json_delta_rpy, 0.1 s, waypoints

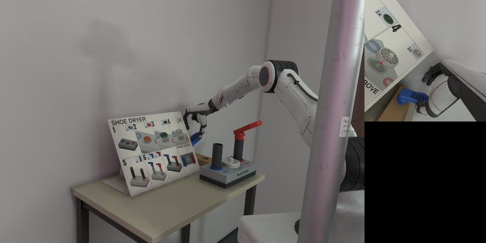R 953 112 157, 38 -1 -92, 72 63 29, 65, tips 21 23 177, 33 110 178, 9 109 178, -14 57 94, -30 55 84. Camera -451 497 481, 96 -22 -19, -22 -97 6

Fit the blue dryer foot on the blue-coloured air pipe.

{"arm": {"position": {"x": -0.8, "y": 4.5, "z": -1.2}, "grip": 0.47, "thumb": {"thumb_x": 0.0, "thumb_y": 0.4, "thumb_z": 0.0}, "index": {"index_x": 0.0, "index_y": -0.6, "index_z": 0.0}, "middle": {"middle_x": 0.0, "middle_y": -0.3, "middle_z": 0.0}, "ring": {"ring_x": -0.1, "ring_y": 0.6, "ring_z": -0.5}, "little": {"little_x": 0.0, "little_y": 0.7, "little_z": -0.8}}}
